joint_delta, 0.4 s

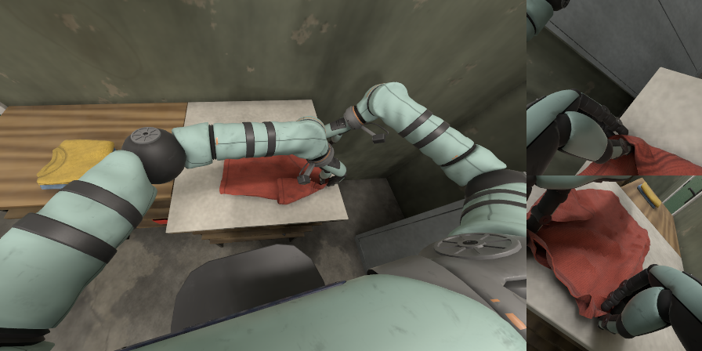R joints 26 69 -16 105 121 -85 -26, 447 -314 25, -1 -3 -100, 27 96 -3, 6, tips 12 32 105, 19 50 106, 4 52 105. L joints 92 -3 -79 71 105 -54 -7, 327 -275 24, -1 -3 -100, 30 95 -3, 5, tips 13 -31 105, 19 -48 106, 3 -50 106. Torso joints 203. Base. Head -14 52. Camera 153 -21 485, 45 -15 -88, -24 -97 4

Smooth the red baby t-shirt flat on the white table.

R492503506498503500491530t501483500i499514499m500512500 L525494474489527530487531t500516499i499484499m501486500 B500500500 E500500
